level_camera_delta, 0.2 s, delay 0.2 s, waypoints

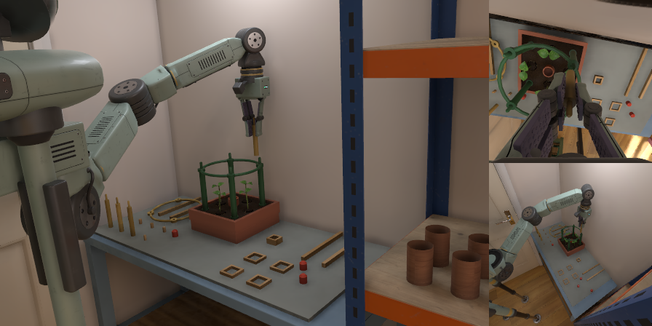R 12 246 1302, -1 100 0, 85 1 -53, 11. Base. Camera 543, -2 25 97, 100 7 0

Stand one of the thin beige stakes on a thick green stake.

R508501503500500499498 B500500500
